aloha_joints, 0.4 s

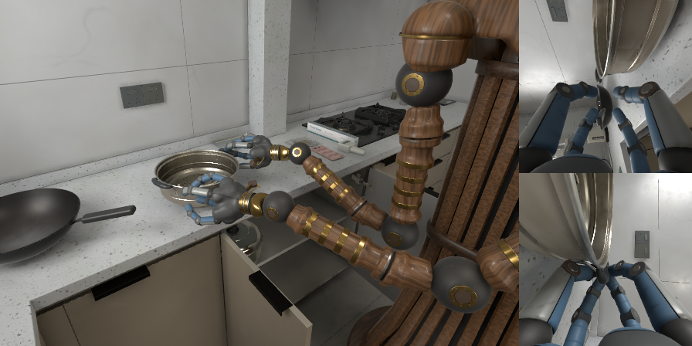R joints 85 -10 -6 127 33 -39 15, 299 -823 936, 51 -85 -13, -56 -44 70, 11, tips 0 -19 178, 19 1 178, 0 11 178, -11 0 178. L joints -43 36 -26 70 12 -24 48, 569 -601 938, 40 -90 -19, -70 -17 -69, 46, tips 0 33 179, 33 0 179, 0 -33 178, -32 0 179. Torso joints 296. Camera 894 141 1433, -54 -70 -47, -79 61 0
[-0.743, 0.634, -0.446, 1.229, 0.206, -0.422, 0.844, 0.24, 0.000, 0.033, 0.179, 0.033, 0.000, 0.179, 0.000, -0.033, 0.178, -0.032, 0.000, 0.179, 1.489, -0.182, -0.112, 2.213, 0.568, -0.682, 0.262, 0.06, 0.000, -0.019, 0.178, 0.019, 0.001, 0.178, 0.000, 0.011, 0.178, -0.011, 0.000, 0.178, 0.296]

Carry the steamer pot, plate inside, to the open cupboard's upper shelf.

[-0.742, 0.634, -0.447, 1.228, 0.207, -0.421, 0.844, 0.24, 0.000, 0.032, 0.179, 0.033, 0.000, 0.179, 0.000, -0.033, 0.179, -0.032, 0.000, 0.179, 1.480, -0.015, -0.015, 2.049, 0.912, -0.859, -0.009, 0.00, 0.000, 0.006, 0.162, -0.016, -0.001, 0.153, 0.000, -0.024, 0.151, 0.023, -0.001, 0.151, 0.296]
